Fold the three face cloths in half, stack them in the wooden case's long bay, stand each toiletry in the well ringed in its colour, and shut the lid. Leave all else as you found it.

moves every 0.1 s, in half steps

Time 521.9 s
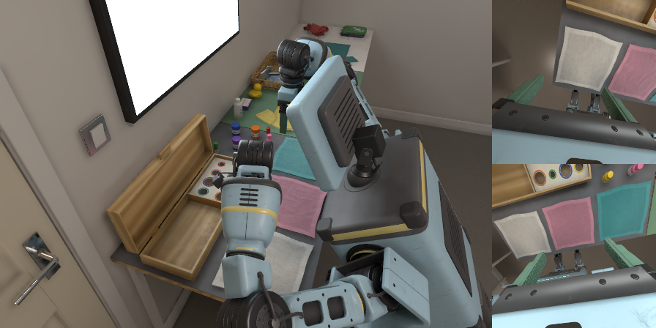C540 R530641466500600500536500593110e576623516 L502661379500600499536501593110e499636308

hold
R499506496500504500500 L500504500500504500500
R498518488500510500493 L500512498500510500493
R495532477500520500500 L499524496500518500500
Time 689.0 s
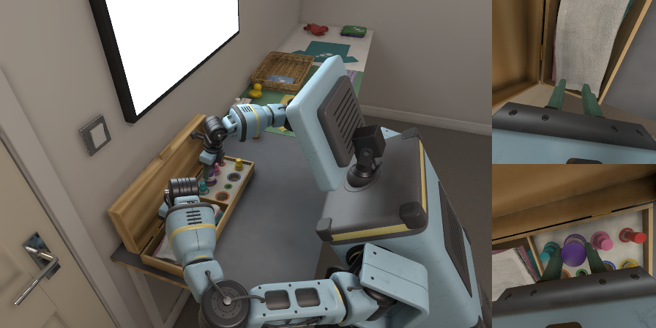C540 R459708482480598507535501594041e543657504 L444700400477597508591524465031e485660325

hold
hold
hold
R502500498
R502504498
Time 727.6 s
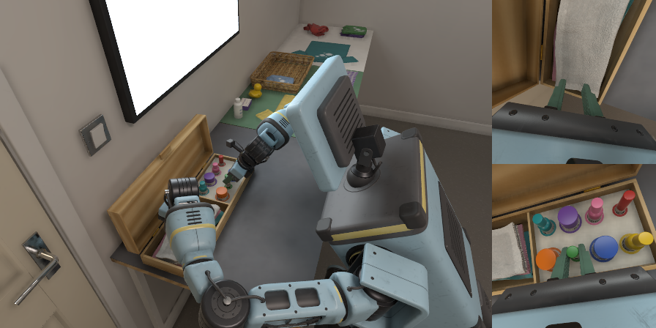C540 R477710475445581520535500593018e558656521 L444700400477597508591524465031e485660325

hold
R500504500
R500510500
R500512502
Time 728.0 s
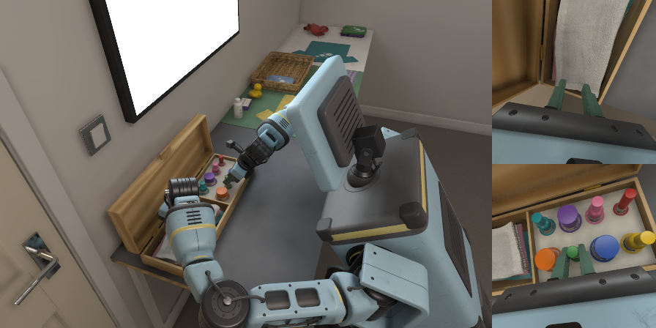C540 R477711475445581520535501594018e558657521 L444700400477597508591524465031e485660325

R500510500
R500510500
R498512500
hold
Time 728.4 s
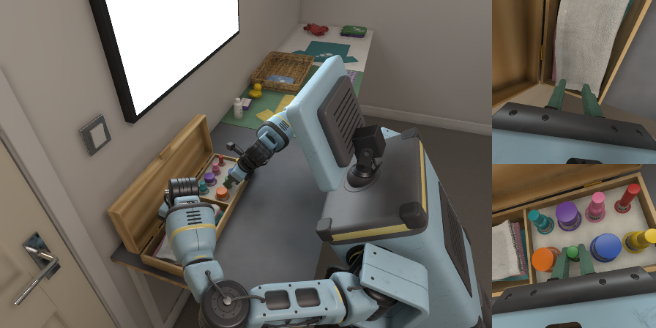C540 R477713475445581520535501594018e557658521 L444700400477597508591524465031e485660325

R500504502
hold
hold
hold
R498502500502500500510
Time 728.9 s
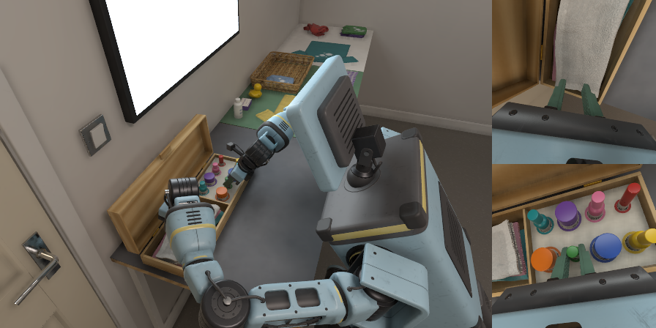C540 R477714475445581520535501594018e558658521 L444700400477597508591524465031e485660325

R498502500502500500509
hold
R500500500
hold
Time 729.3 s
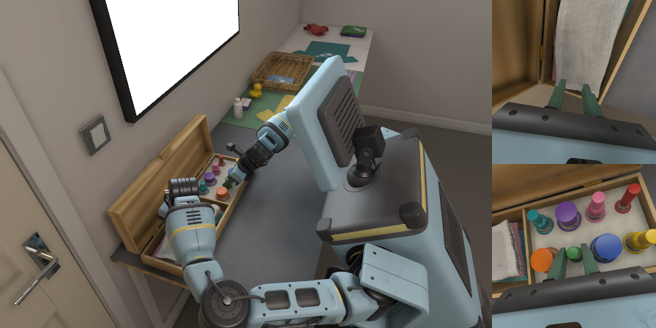C540 R476714475445581521535500594027e557658521 L444700400477597508591524465031e485660325

hold
R502492500e504488500 L500498500
R502484498 L502494500
R502472498 L506488497
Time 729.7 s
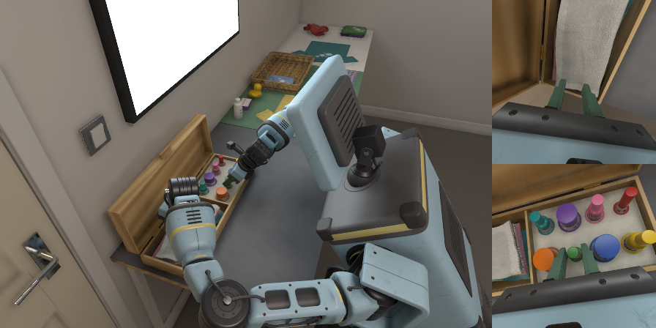C540 R477712475445581521535500594027e558656521 L445699400477597508591524465031e485660325

R502462498 L511482495500500500503
R500450500 L515478494
R498444498 L523474491500500500508
R491436495500500502500 L539468479
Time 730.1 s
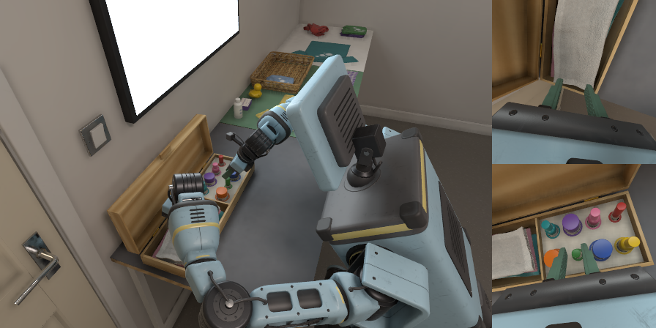C540 R477701475445581521535500594027e559652520 L449694398477597508591524465042e486658323

R481426492501500506511 L554464469500500500513
R471422486503500506500 L561466461
R464420481503500508519e484460468 L564472460499500496517e519484460
R453416472505500511500 L564476456497500492500e519482458
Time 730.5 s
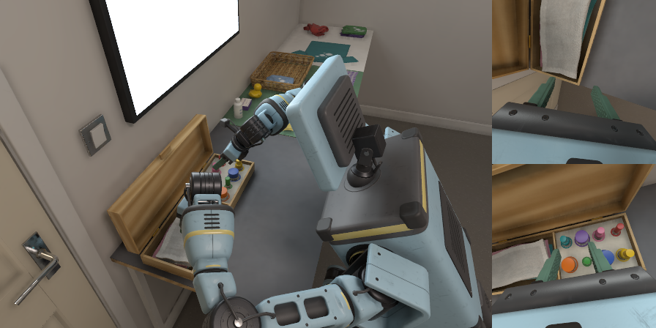C540 R470684472440577522535500594056e557645516 L462687390478597508591523465072e489655314

R444412467504500513522 L566478452496500487519
R436416464504500513500 L566482452494500483500
R432426465504500513518 L564484454494500481516
R431442471504500513500 L558488457494500483500
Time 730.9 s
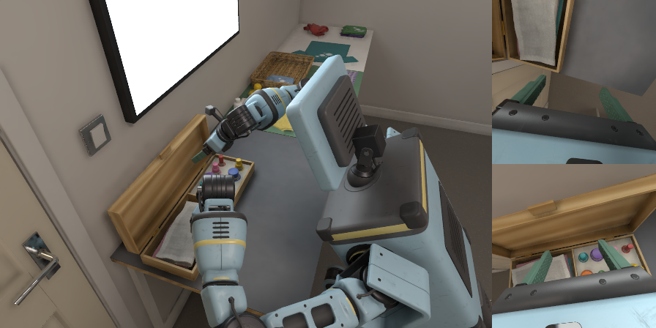C540 R456666464434571525535500594088e550638503 L476683379489599504593511465102e492653306

R434458478505500511500 L551490462494500487504
R435472486503500508500 L544492469495500489500
R435482492503500508500 L537494476497500492503
R434488498 L531496480497500492500
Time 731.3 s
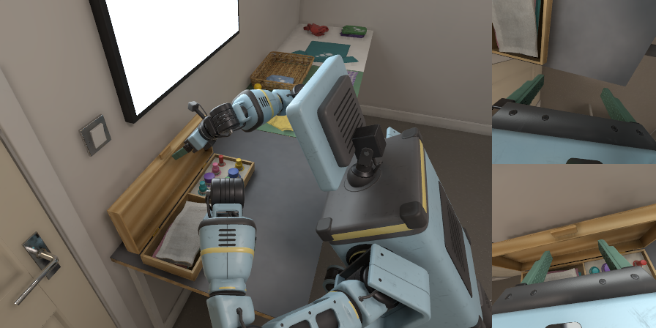C540 R443661461430567527536500593088e543638492 L485681374496600501593504465108e495654301

R435490502501500506500 L527496481497500494500e510494487
R447494503 L520498486499500496500e510494487
R461498505 L513500492499500496500
R479498503 L506500497
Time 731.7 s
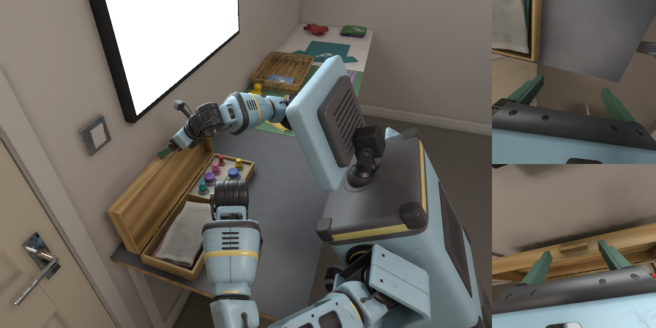C540 R432659462429565527536500593088e538641482 L489681371500600500594500465108e497653299

hold
R500500500
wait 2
R498506500
R498512500500500500496
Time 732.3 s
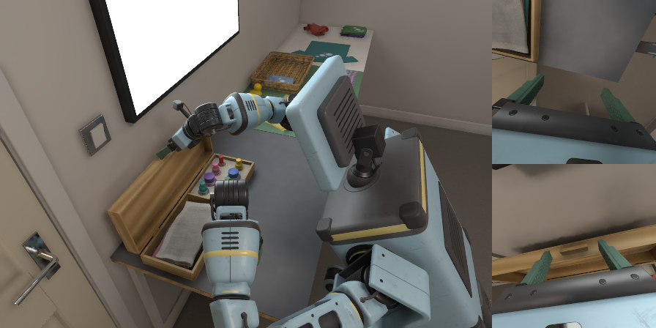C540 R431660462429565527536500593088e537641481 L489681370500600499594500465108e497653299

R496516500
R494516499
R494516499
R492514501500500500495
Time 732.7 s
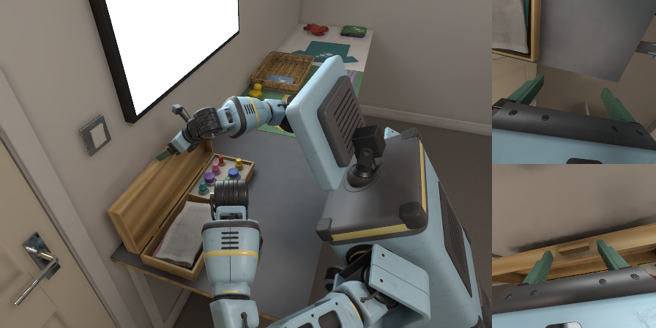C540 R430663462429565527536500593084e537643481 L489681371500600499594500465108e497653299

R492512503
R489510505
R491506505
R494502501
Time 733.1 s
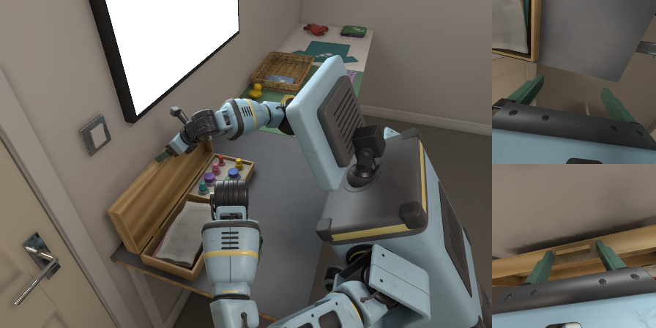C540 R428665463429565527536500593079e536644480 L489681371500600499594500465108e497653299

R496500500
hold
R500500500
R500500500500500500496
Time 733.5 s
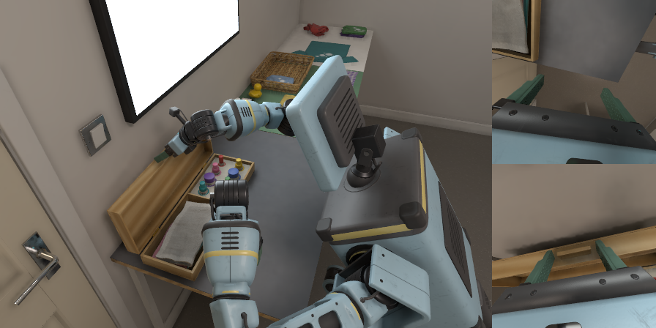C540 R427666463429565527536500593079e535644480 L489681371500600499594500465108e497653299

hold
R500500500500500500496
R500500500500500500496
hold
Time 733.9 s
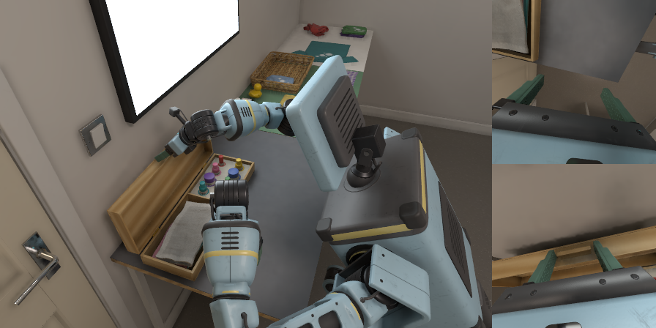C540 R427665463429565527536500593071e535645480 L489681371500600499594500465108e497653299

R500500500500500500496
hold
R500500500500500500496
hold
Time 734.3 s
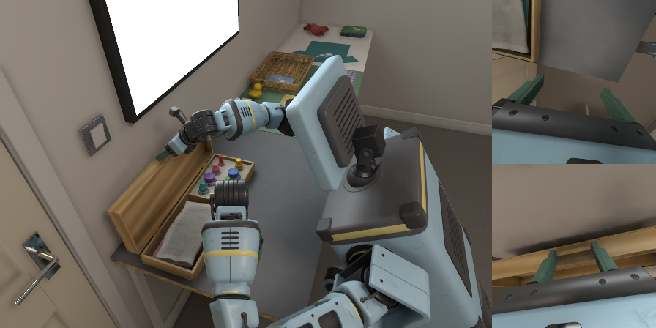C540 R427665463429565527536500593063e535645480 L489681371500600499594500465108e497653299

R500500500500500500496
hold
R500500500500500500496
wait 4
R506498499
R510498497
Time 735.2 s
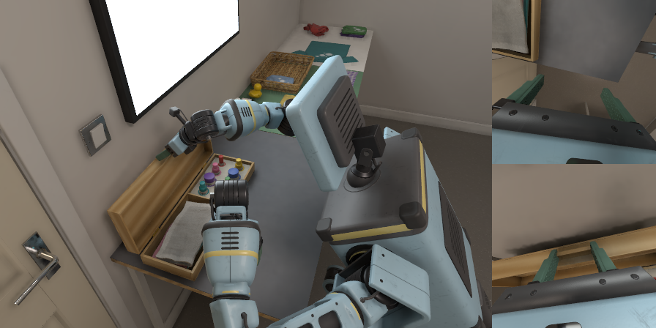C540 R428665463429565527535500594060e536644480 L489681370500600499594500465108e497653299

R519496494500500502500
R525496491
R533496490500502502500
R538498487
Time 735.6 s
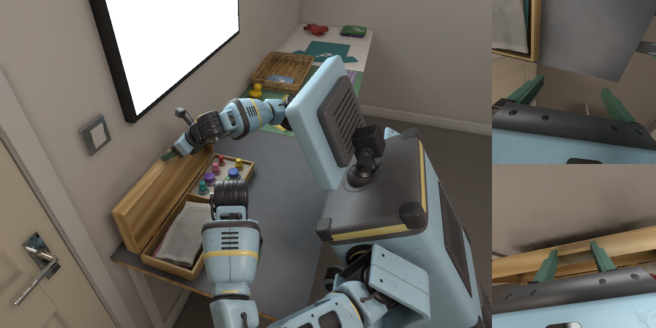C540 R433665461427563527535500594060e538642485 L489681370500600500594500465108e497653299

R542500485
R544502485498502502500
R548504484
R553508482500500502500
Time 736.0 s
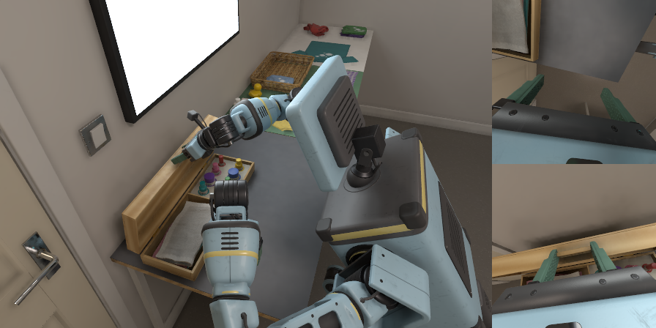C540 R442665457427562528535499594060e542639491 L489681370500600500594500465108e497653299

R555512483500500502500
R553514482
R550518484498502502500
R550520484
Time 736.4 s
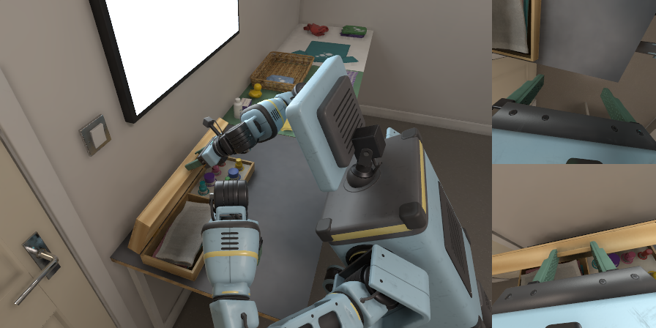C540 R452668453426561528535499594060e545638495 L489681370500600500594500465108e497653299

R548524484498500502500e512494516
R546526486500500502500
R544528487
R538528489498500502500
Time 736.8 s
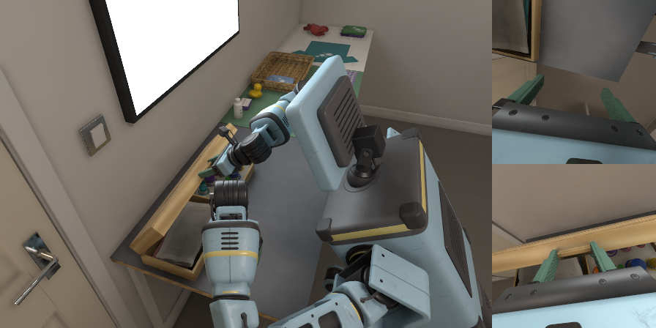C540 R463674449424559529535499594060e547637498 L489681370500600500594500465108e497653299

R531526492498500502500
R525524493500500502500
R519518496
R512514498
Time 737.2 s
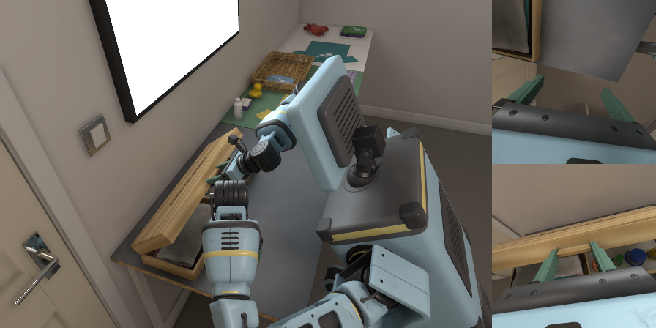C540 R469679447423558529535500594060e547638499 L489681370500600500594500465108e497653299

hold
hold
hold
R504506500500500500505
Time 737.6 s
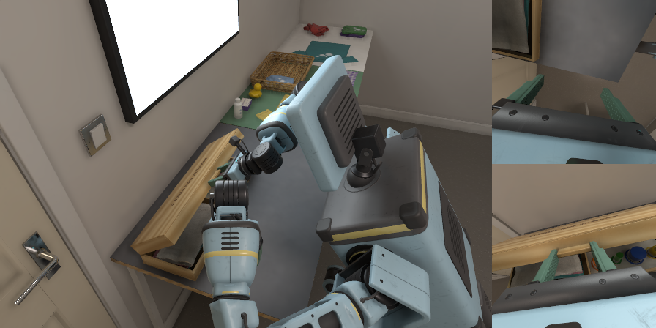C540 R470680447423558529535500594060e547638499 L489681370500600500594500465108e497653299

R508512499
R514520498
R519526494500500502500
R523536493
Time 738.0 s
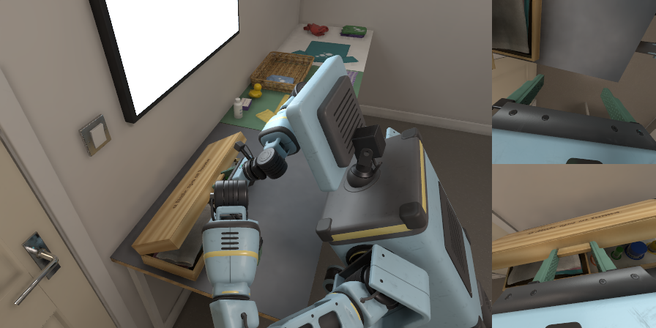C540 R473684445423556529535500594060e546639499 L489681370500600500594500465108e497653299

R525542493500502502500
R525546493
R523548493
R521550495500502502500
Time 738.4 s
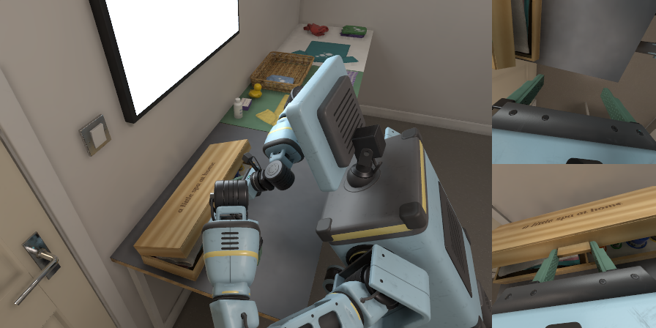C540 R479694443422555529535500594060e544643498 L489681370500600500594500465108e496653299

R517548496
R512544498
R510542497498502500500
R508538499500502502500
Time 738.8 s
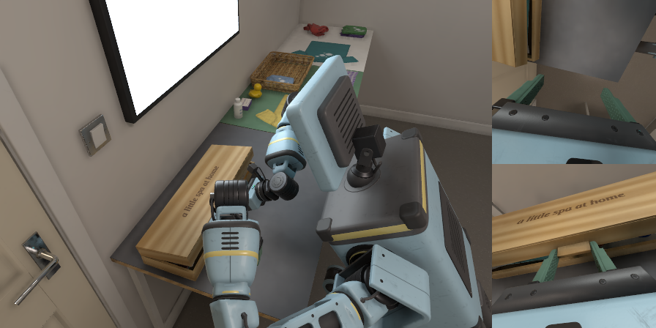C540 R481702442421554529535500594060e542647497 L489681370500600500594500465108e497653299

R506532501
R504526500
R502522502
R502518502
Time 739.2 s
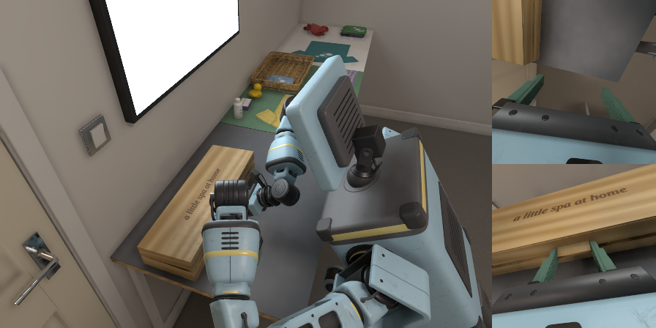C540 R483708442421553530535500594060e540651496 L489681370500600500594500465108e496653299

R500514502500502500500
R500512502
R500510502
R500508502
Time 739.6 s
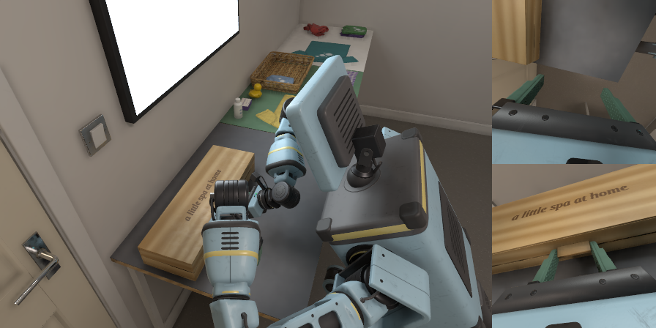C540 R483710442420553530535500594060e539652496 L489681370500600500594500465108e497653299

R500506502
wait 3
R498504502
hold
R500504502
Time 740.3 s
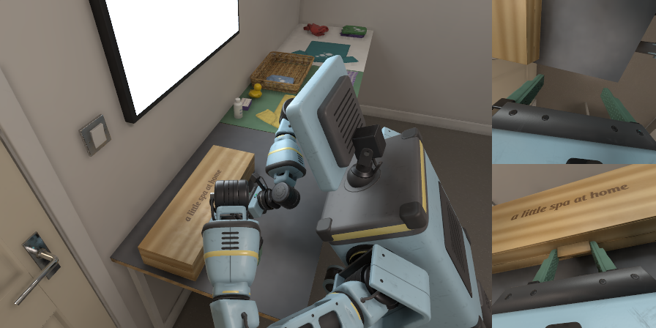C540 R483711442420553530535500594060e539653496 L489681370500600500594500465108e497653299

hold
hold
R500504502500502500522
hold
hold
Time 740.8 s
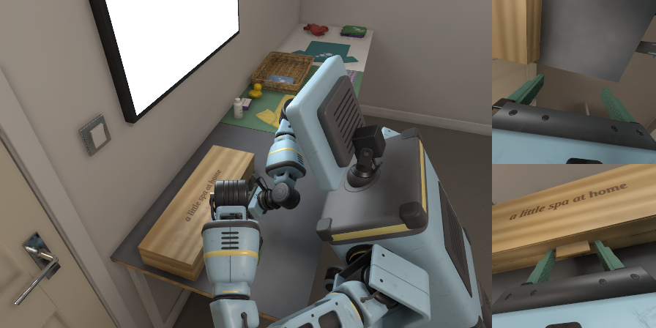C540 R483711442420553530536500593081e539653496 L489681371500600499594500465108e497653299

R498500500
hold
hold
R502498498500500500504
R511494495
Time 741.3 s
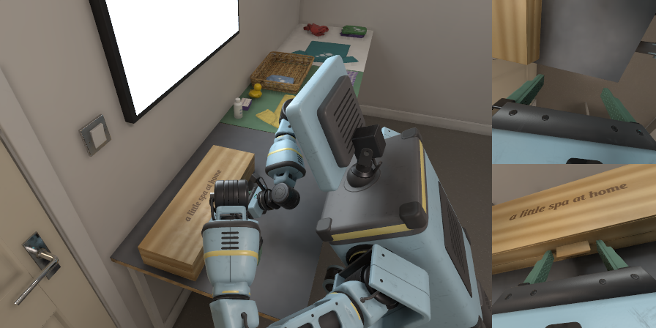C540 R483711442421553530536500593082e539653496 L489681371500600499594500465108e497653299

R519488492500498500509
R525482491
R531474494498500498506e508476501
R532468498499500494500
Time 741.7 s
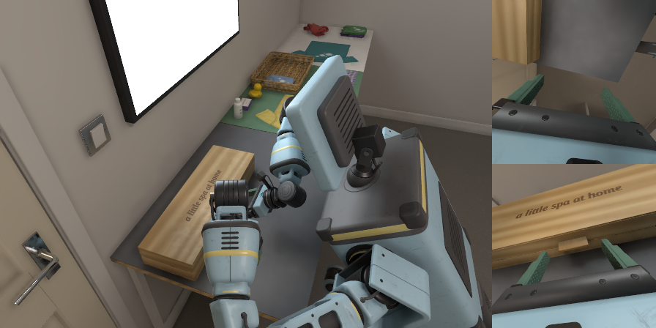C540 R488707440421553529535501594099e540650496 L489681371500600499594500465108e497653299

R535464510496500485505
R541462527491500477500
R545460540488500470506
R547458546488500468500
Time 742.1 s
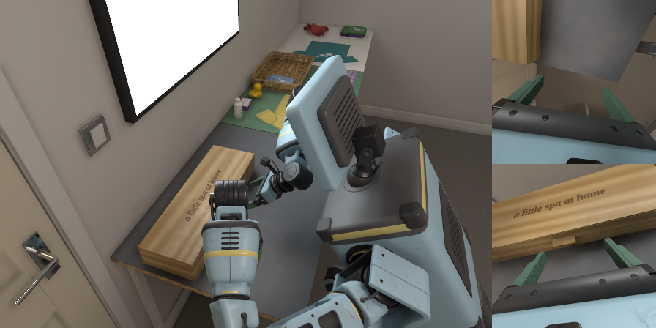C540 R497699445430566526535501594110e548644505 L489681371500600500594500465108e497653299

R544460548490500470500
R540464547491500473500
R538468549491500473500
R538468551491502475500
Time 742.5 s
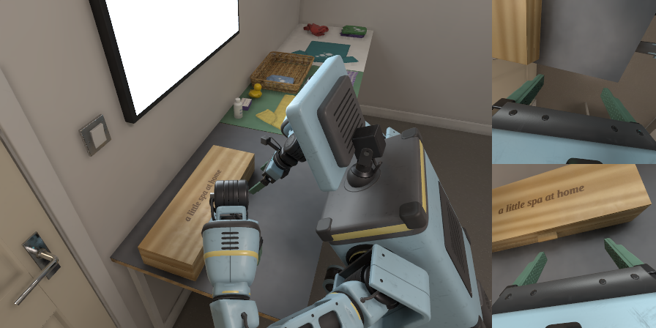C540 R506691456446582520535500594110e561641517 L489681370500600500594500465108e497653299

R540468553491502477500
R539468557491500477500e561502542
R534474553493500479500e554500533
R525480541494500483500e539502523
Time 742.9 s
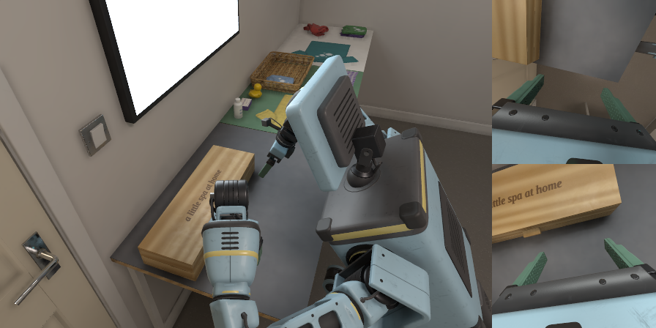C540 R514684467460591514535501594110e574642526 L489681371500600500594500465108e497653299

R515488526497500490500
hold
R500500502500500498500
hold
